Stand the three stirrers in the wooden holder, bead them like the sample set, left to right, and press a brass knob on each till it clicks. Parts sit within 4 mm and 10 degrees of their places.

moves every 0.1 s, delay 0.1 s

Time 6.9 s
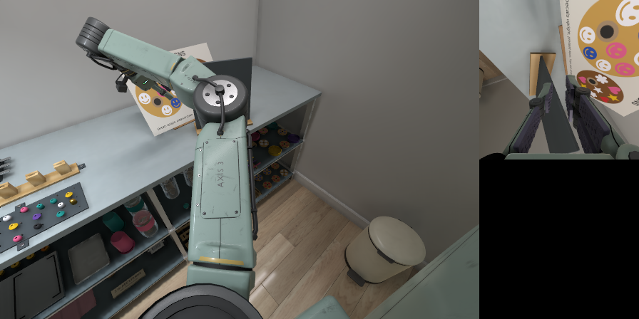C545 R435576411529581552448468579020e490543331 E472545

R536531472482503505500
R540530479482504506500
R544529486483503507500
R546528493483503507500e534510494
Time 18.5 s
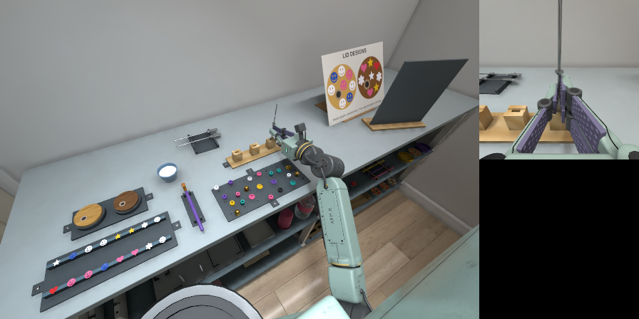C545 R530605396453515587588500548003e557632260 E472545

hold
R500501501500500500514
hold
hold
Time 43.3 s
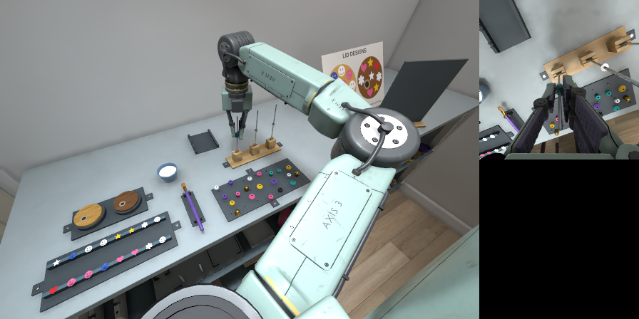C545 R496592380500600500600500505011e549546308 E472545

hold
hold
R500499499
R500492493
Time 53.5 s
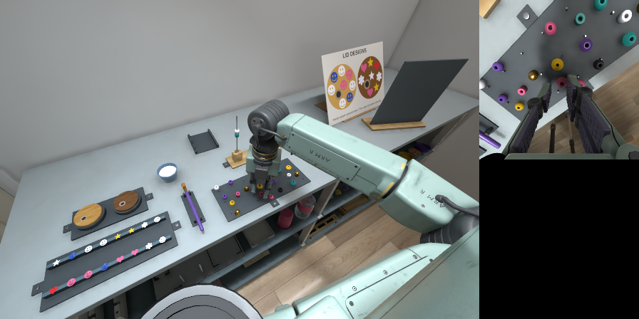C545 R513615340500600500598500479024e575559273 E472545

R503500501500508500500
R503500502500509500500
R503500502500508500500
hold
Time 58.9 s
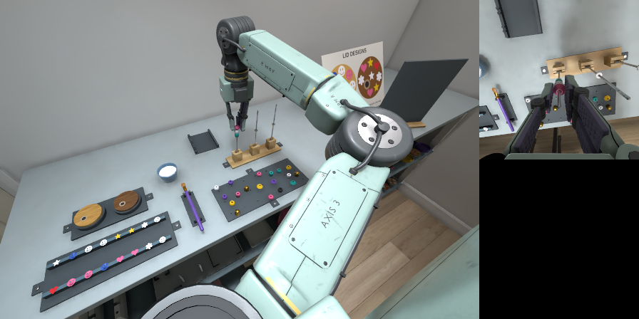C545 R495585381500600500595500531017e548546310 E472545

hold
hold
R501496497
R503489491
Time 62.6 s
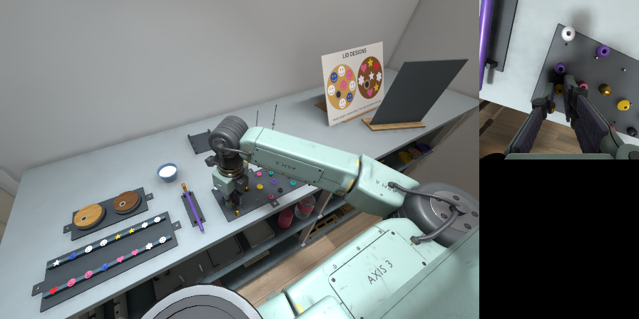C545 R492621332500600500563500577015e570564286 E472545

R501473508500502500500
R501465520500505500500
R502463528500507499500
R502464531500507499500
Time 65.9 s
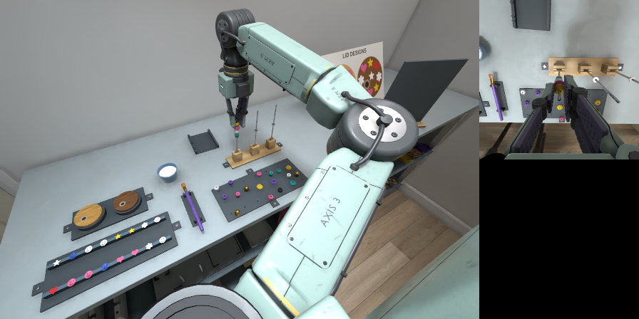C545 R495582381500600500587500549014e547543309 E472545

R499500500500500500510
R499500500500500500507
hold
hold
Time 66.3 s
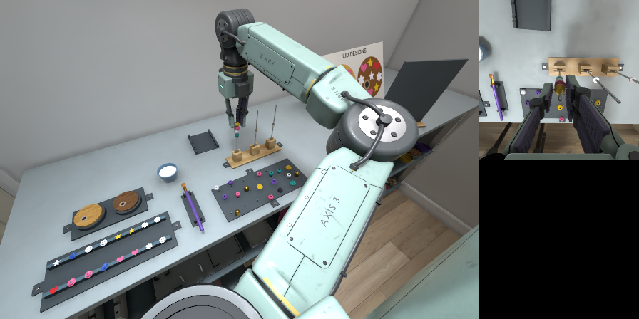C545 R495582380500600500587500549022e547542309 E472545

R501498499
R504492494
R508488486
R515496474500502500500
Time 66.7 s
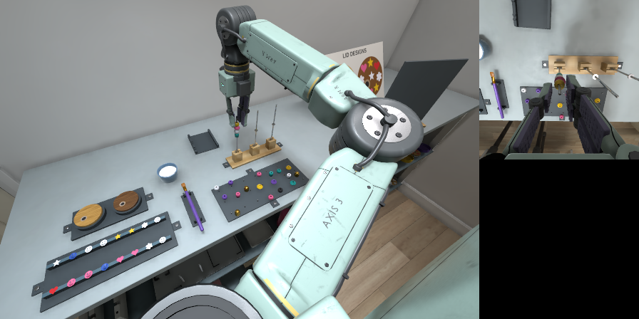C545 R496579379500600500587500549022e547542308 E472545

R523508464500504500500
R525521461500507500500
R524529462499509500500e531517467
R523533463499510500500
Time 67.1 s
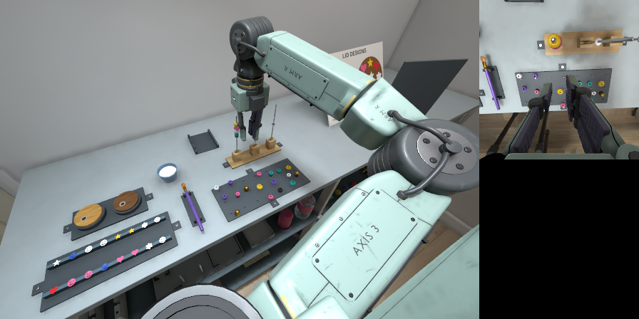C545 R505584364500600501591499542022e558543296 E472545

R523533465499510501500
R523533464499510501500
R523533464499510500500
R521534468499509500500
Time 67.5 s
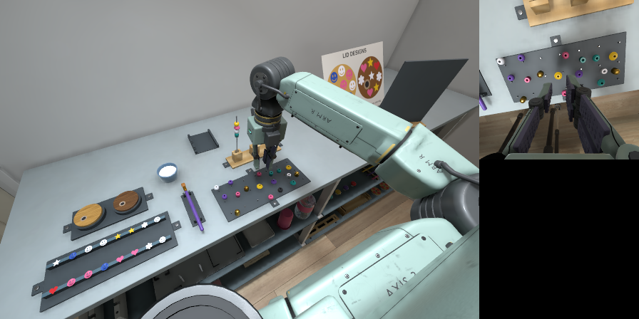C545 R515598348500600501596500528022e570550280 E472545

R519537471499508500500
R512532481499505500500
R505524491500502500500
R502514497
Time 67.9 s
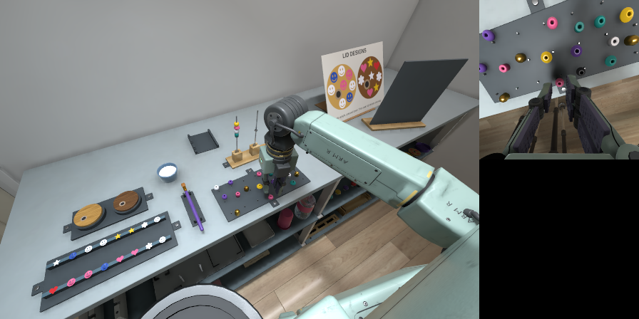C545 R522613338500600500598500519022e577558267 E472545

hold
hold
hold
R500505500
R499511500
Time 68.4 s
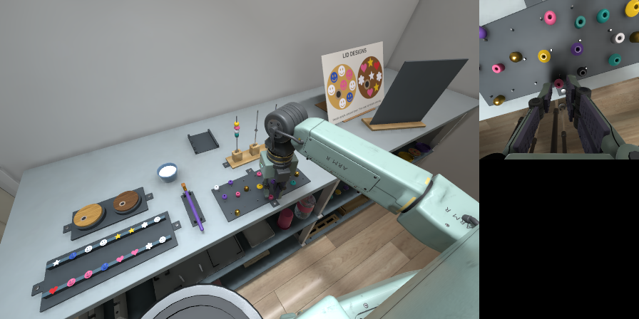C545 R522615338500600500598500518022e577559265 E472545

R499513500
R500511500
R500507500
hold
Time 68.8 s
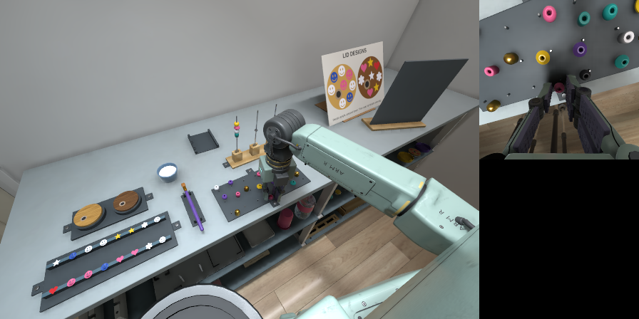C545 R522620338500600500598500518022e577561266 E472545

hold
R500500500500500500489
hold
hold
hold
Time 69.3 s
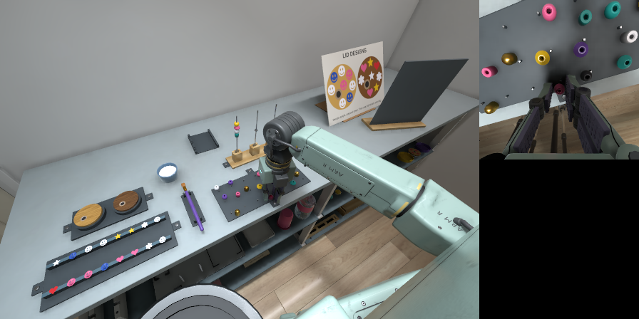C545 R522621338500600500598500518018e577562266 E472545

hold
hold
R500498500500500500495
R500488501
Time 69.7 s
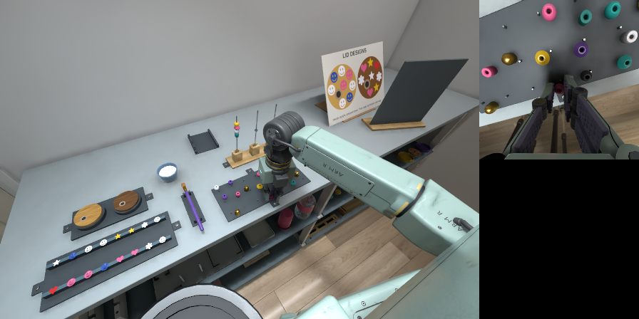C545 R522621338500600500598500518014e577562266 E472545

R498477504
R492469512
R486465521
R483463527
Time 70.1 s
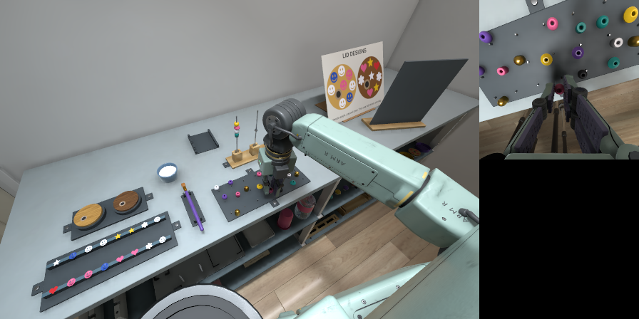C545 R521612340500600501598500518014e576557269 E472545

R482462529500499500500
R482463529
R482463529
R482463530
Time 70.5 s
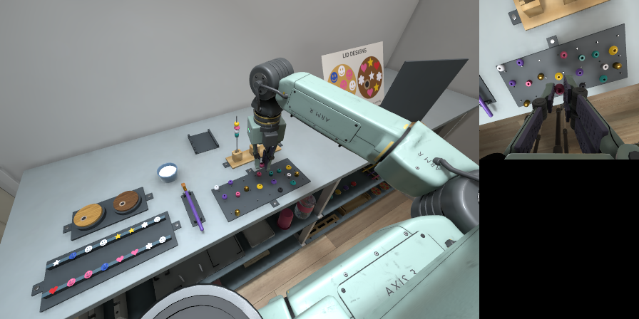C545 R513596352500600500598500519014e569548282 E472545

R481463530
R481464530
R481465530500499500500
R481468531
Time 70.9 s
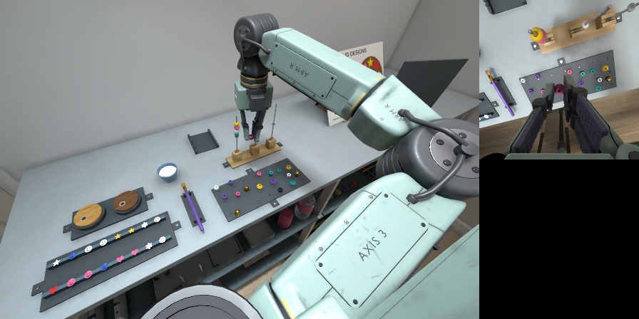C545 R505579365500600500598500519014e558540295 E472545

R481471531
R484480526
R488488520
R494495511
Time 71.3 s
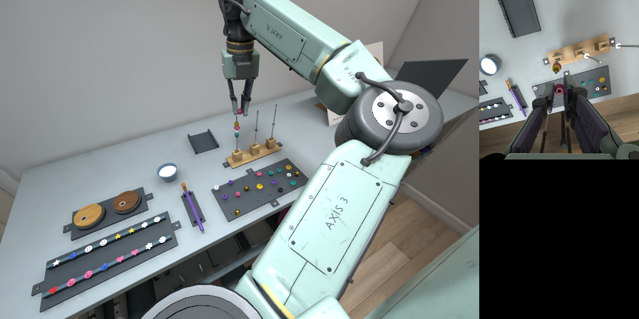C545 R497567377500600499598501520014e545534306 E472545

hold
R500501500501500500500
hold
R500502500
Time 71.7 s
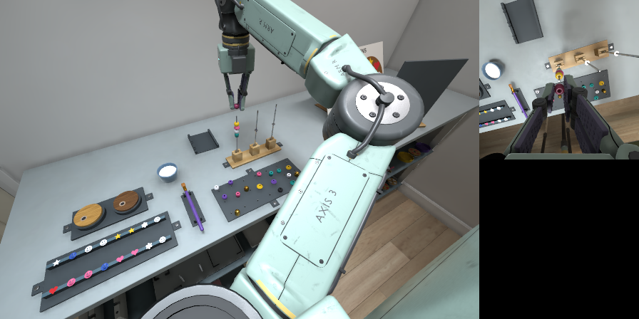C545 R495566380500600500598500520014e542534308 E472545

R500509500
R500517500
R500518501
R500516500
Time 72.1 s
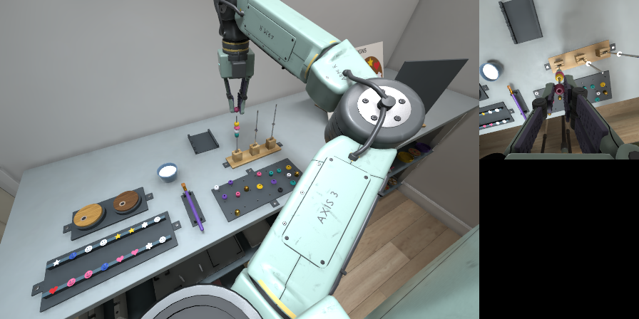C545 R495570380500600500598500520014e543535308 E472545

R500516500
R500517500
R500511500
R501504500
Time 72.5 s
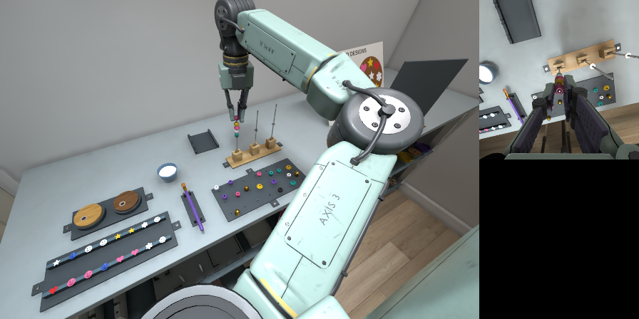C545 R495577380500600500598500520014e545538308 E472545

hold
hold
R500500500500500500510
R500500500500500500508
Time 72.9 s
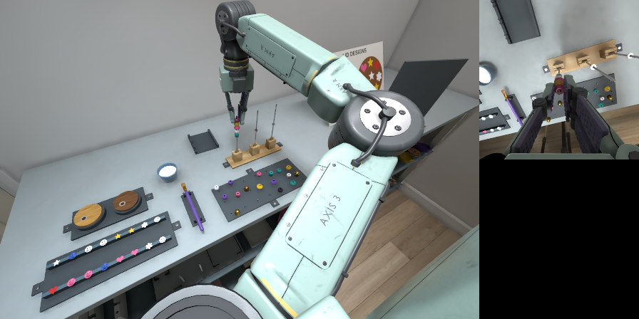C545 R496578380500600500598500520014e546539308 E472545

hold
hold
R500499499
R501493493
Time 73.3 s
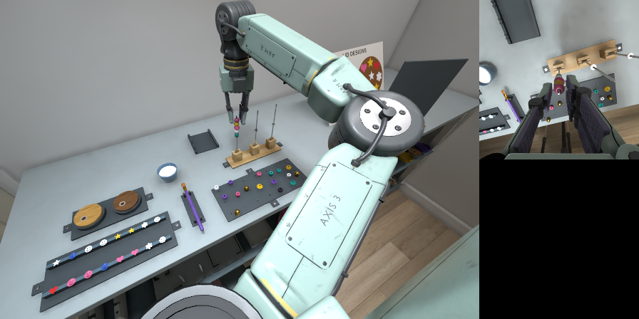C545 R496578380500600500598500520022e546539308 E472545

R502487484
R503493470
R503506458
R498521457
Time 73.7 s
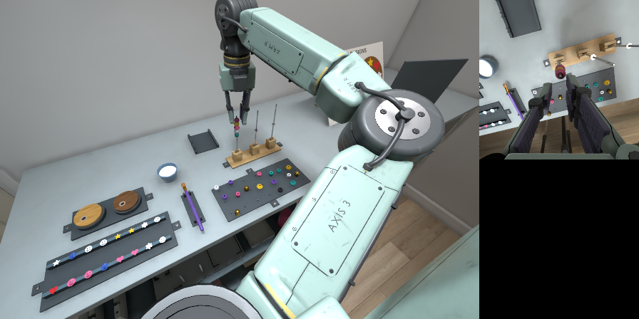C545 R496575373500600500598500520022e549537303 E472545

R491531461499499500500
R487537465e516517490
R486539466499499500500
R487539467
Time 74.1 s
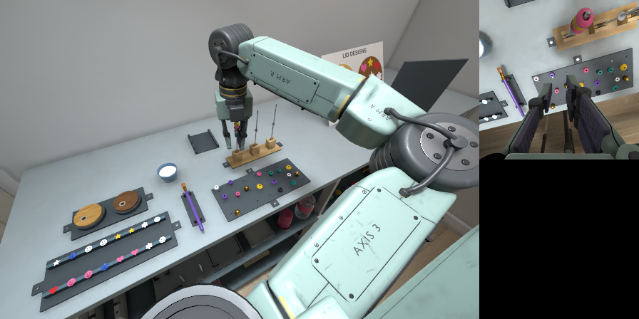C545 R494587356501600501598499521022e559541295 E472545

R487539468
R488540470499499501500
R489540474
R493534483
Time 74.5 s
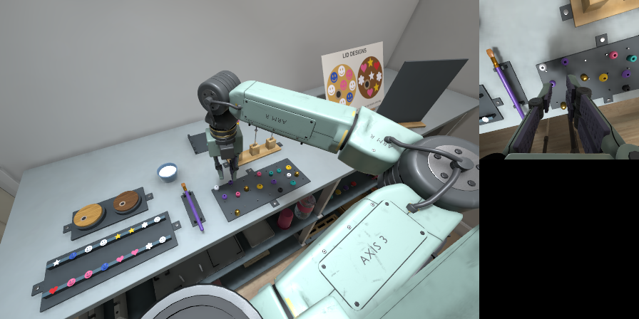C545 R488604343500600500597500522022e563548292 E472545

R497524492
R499513498
hold
hold
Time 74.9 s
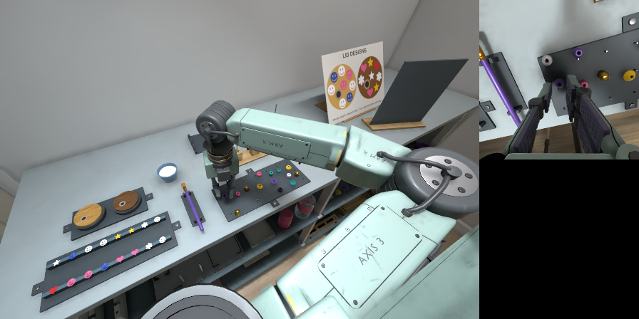C545 R486615338500600500597500523022e564552292 E472545

hold
R500505500
R500511500
R500513500
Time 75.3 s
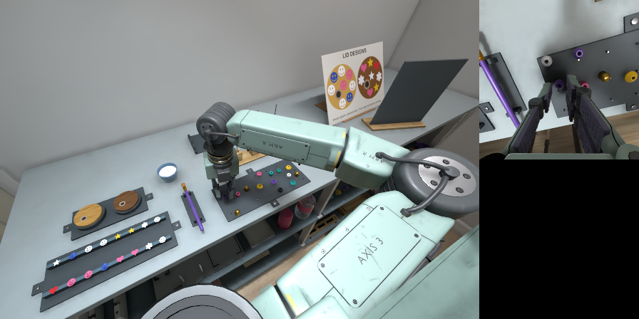C545 R486617338500600500597500523022e564552293 E472545

R500510500
R500506500
hold
hold
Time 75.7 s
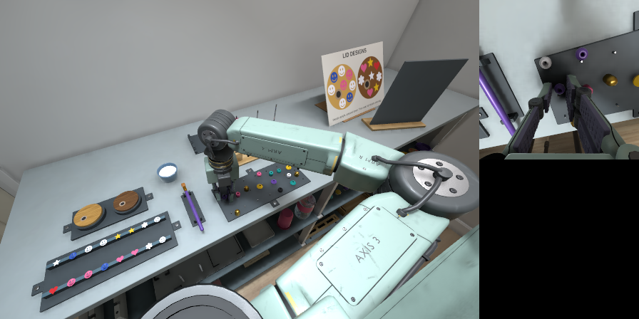C545 R486621338500600500597500523022e565554293 E472545

hold
R500500500500500500489
hold
hold
hold
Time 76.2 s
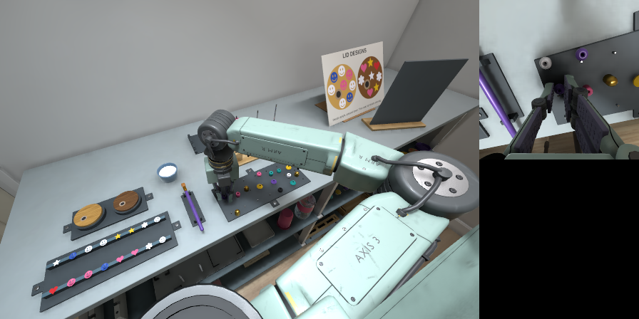C545 R486621338500600500597500523015e565554293 E472545

R500500500500500500494
hold
R501493501
R502481503
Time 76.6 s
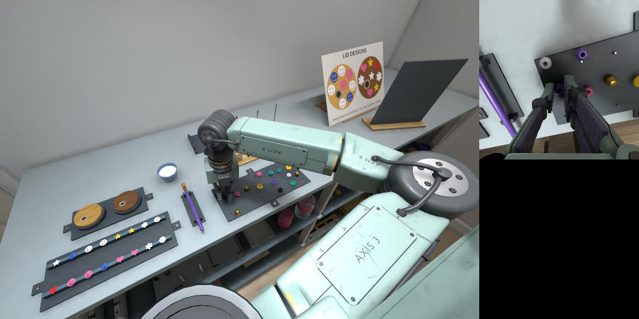C545 R486620338500600500597500523014e565554293 E472545

R505471510500497500500
R511466521500492500500
R516463530500488500500
R517462534500487500500
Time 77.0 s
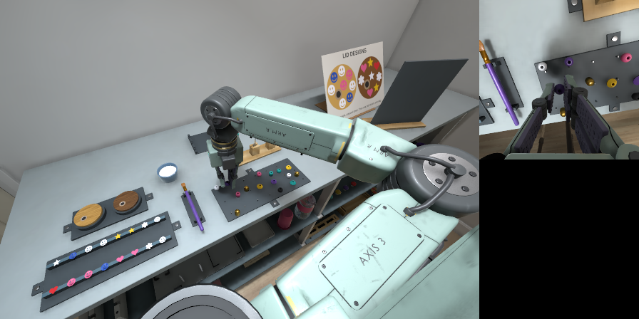C545 R490607344500600500595500530014e564550292 E472545

R517464534500487499500
R517464535501487499500
R518463536501487499500
R518464534500487499500
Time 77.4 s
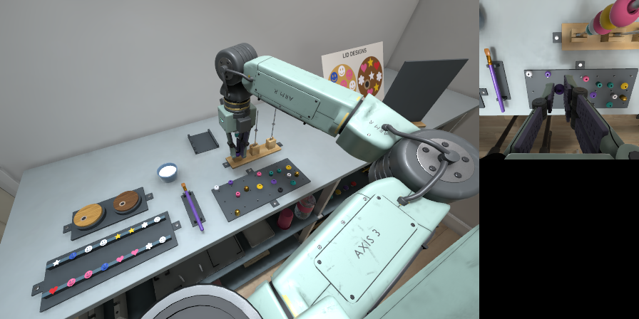C545 R497591360500600500587500548014e560546295 E472545

R518465534500487499500
R517465535501488500500
R518467536501488500500
R519469538501487499500
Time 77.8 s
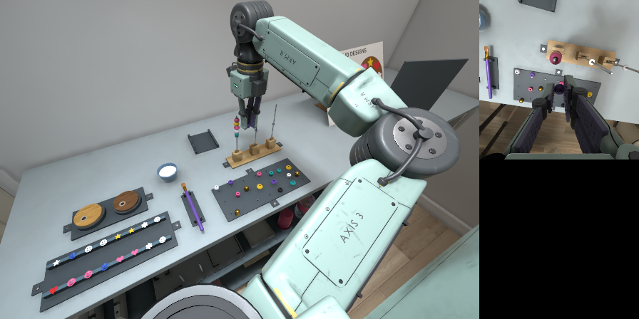C545 R505575375499600499577501564014e554542302 E472545

R518476535501488499500
R515485529501491499500
R509493518501495499500
R504498508
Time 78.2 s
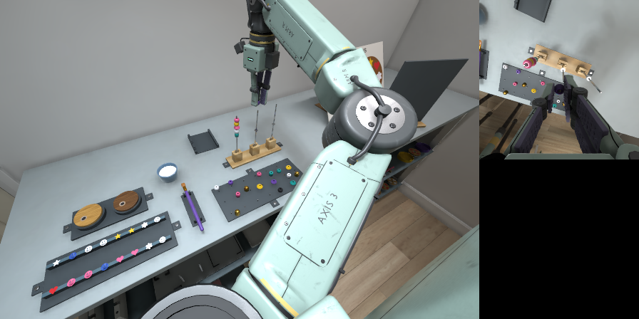C545 R512566388499600499566501575014e544538309 E472545

R501500502
hold
hold
R500509500
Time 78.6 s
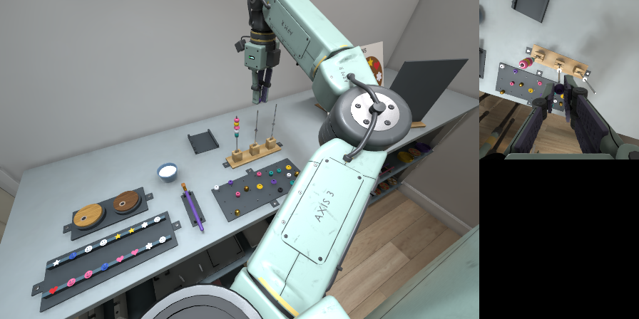C545 R512566389500600500565500576014e542538310 E472545

R500517500
R500518500
R500515500
R500518500
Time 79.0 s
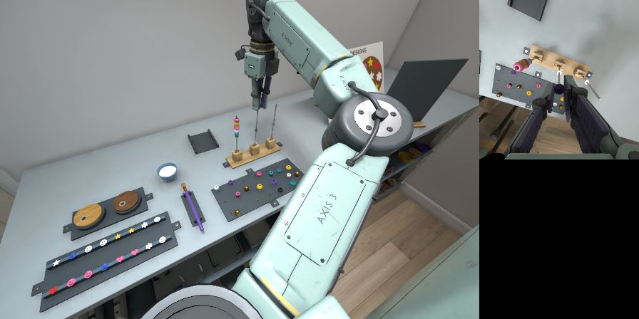C545 R512572389500600500565500576014e544541310 E472545

R500523500
R500530501
R500534501
R500531501
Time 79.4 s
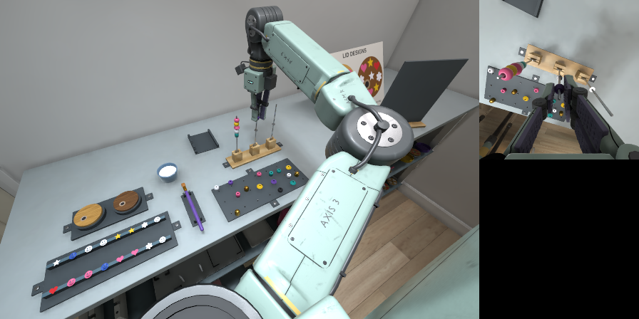C545 R512583389500600500565500576014e547546310 E472545

R500524500
R500513500
hold
R500500500
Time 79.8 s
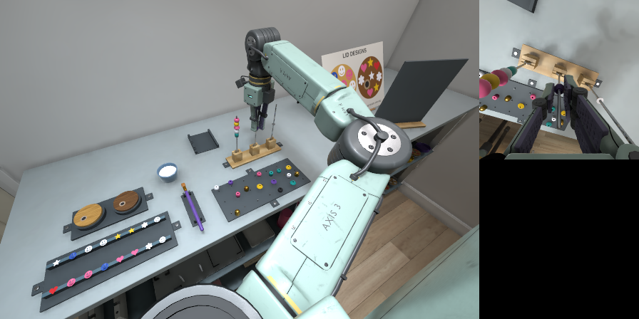C545 R512592389500600500565500576014e550551310 E472545

hold
R500500500500500500510
hold
hold
hold
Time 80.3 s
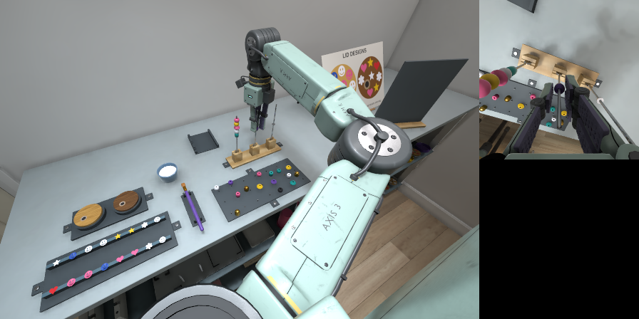C545 R512592389500600500565500576022e550551310 E472545

R500498499
R505492496
R512488491500499500500
R522495482500495500500
